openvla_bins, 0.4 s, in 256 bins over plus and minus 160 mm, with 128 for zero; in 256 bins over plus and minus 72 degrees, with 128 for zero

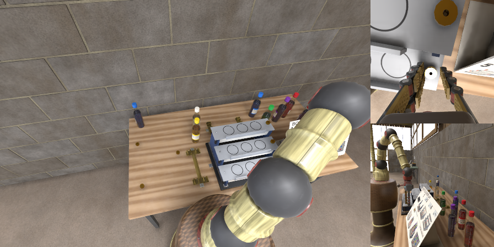R 530 206 949, 0 64 77, 91 -32 26, 33. Base. Camera 1716, 0 -63 -77

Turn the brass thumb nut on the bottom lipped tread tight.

128 128 128 128 84 74 23 128 128 128
